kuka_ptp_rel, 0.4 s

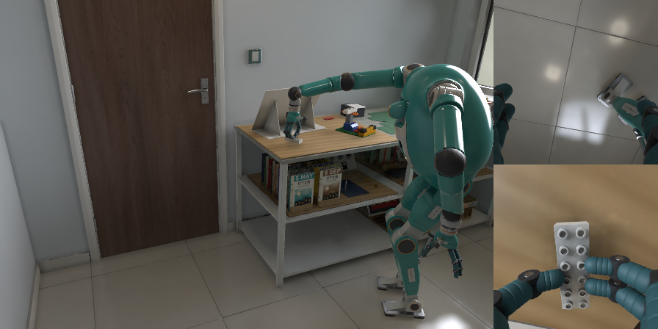R joints 92 37 -72 52 85 -83 -25, 629 -174 831, 0 -1 -100, 52 85 -1, 18, tips 0 -19 129, 12 16 131, -12 16 131. L joints 25 71 -111 106 -21 -38 -107, -7 395 521, 0 -1 -100, 67 -75 1, 126, tips 0 75 145, 12 -74 147, -12 -74 147. Torso joints 448. Base. Camera 538 1809 1480, 16 -91 -38, -99 -17 0

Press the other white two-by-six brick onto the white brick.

R: PTP_REL {A1 -1.48, A2 17.99, A3 0.44, A4 24.64, A5 3.03, A6 -1.84, A7 25.17}
R: GRIP(3.3)
L: PTP_REL {A1 0.01, A2 0.03, A3 0.02, A4 -0.05, A5 -0.04, A6 0.10, A7 0.03}
